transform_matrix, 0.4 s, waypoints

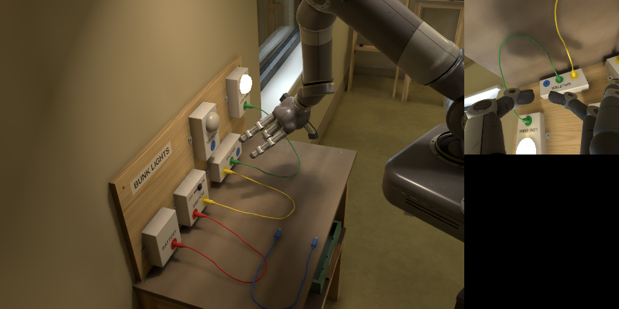R 641 4 178, 55 5 -83, 2 100 8, 24, tips 0 -25 157, 30 123 159, 0 22 160, -30 125 157. Camera -273 885 976, 66 -50 -56, -64 -76 -7
matrix: -0.833 0.024 0.553 0.641 0.065 0.996 0.055 0.004 -0.550 0.082 -0.831 0.178; gripper: 0.024; thumb: 0.000 -0.025 0.157; index: 0.030 0.123 0.159; middle: 0.000 0.022 0.160; ring: -0.030 0.125 0.157

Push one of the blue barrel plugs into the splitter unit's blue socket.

matrix: -0.697 0.482 0.532 0.520 0.442 0.872 -0.211 0.085 -0.565 0.088 -0.820 0.131; thumb: 0.000 -0.024 0.157; index: 0.030 0.125 0.156
